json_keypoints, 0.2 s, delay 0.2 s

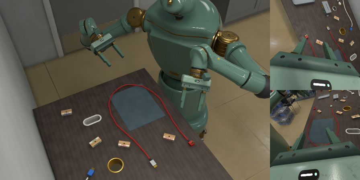R 479 -183 185, 25 86 -44, 95 -30 -5, 71. L 567 231 174, 64 13 -76, 36 -92 14, 60. Camera 1307 419 1075, -58 -35 -74, -49 87 -2
{"right": {"points": [449.5, -286.3, 238.1, 435.9, -169.2, 187.3, 522.6, -196.3, 183.1]}, "left": {"points": [490.7, 214.8, 265.0, 581.7, 194.3, 179.7, 552.7, 267.6, 168.3]}}

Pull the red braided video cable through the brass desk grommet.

{"right": {"points": [494.9, -268.8, 213.2, 503.1, -160.9, 149.6, 569.7, -192.9, 146.9]}, "left": {"points": [494.0, 152.8, 233.8, 584.1, 168.7, 148.7, 542.5, 224.2, 143.6]}}
